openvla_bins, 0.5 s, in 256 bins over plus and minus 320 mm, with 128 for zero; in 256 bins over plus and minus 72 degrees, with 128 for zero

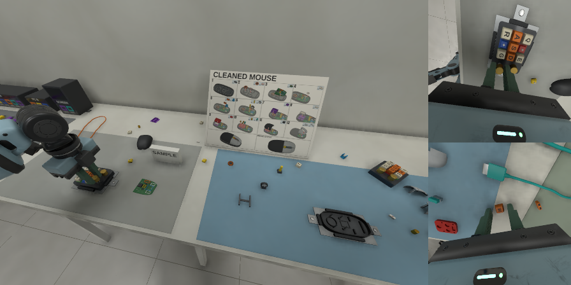R 759 247 383, 0 72 69, 95 -21 23, 33. L -381 110 482, 0 73 68, 18 -67 72, 17. Base. Head 0 43. Camera 458, 0 -73 -68

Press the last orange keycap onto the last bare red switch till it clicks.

128 131 130 128 128 128 76 128 128 128 128 128 128 25 128 128 128 128 128
